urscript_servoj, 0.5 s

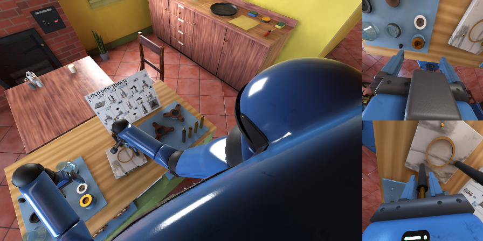R joints -17 20 73 0 -92 79, 537 -72 140, 1 0 -100, 88 47 1, 32. L joints 4 12 99 0 -111 -4, 502 244 222, 0 0 -100, 0 -100 0, 94. Torso joints 831. Base. Head -40 56. Camera 85 -45 964, 42 -35 -83, -64 -77 0
servoj([-0.3045, 0.3462, 1.2703, -0.0010, -1.6085, 1.3806]) # right
rq_move(168) # right
servoj([0.0689, 0.2100, 1.7226, 0.0015, -1.9303, -0.0684]) # left
rq_move(0) # left
set_torso([0.831])
set_base([0.000, 0.000, 0.0000])
set_head([-0.6963, 0.9843])

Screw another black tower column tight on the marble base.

servoj([-0.3039, 0.3512, 1.2643, 0.0014, -1.6150, 0.2864]) # right
set_base([0.000, 0.000, -0.0004])
